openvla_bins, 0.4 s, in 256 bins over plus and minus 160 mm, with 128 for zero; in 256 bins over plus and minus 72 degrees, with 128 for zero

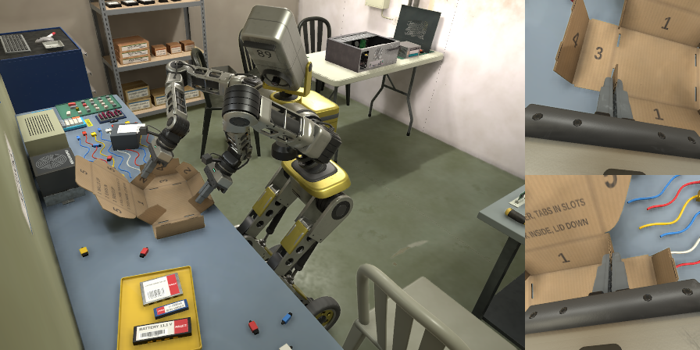R -407 -4 1339, -60 78 20, -40 -50 76, 2. L -202 75 1235, -64 75 19, -38 -52 77, 2. Base. Camera 815, 1 -83 -56

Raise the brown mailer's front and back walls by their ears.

128 128 128 128 128 128 51 124 131 127 132 134 120 0 128 128 128
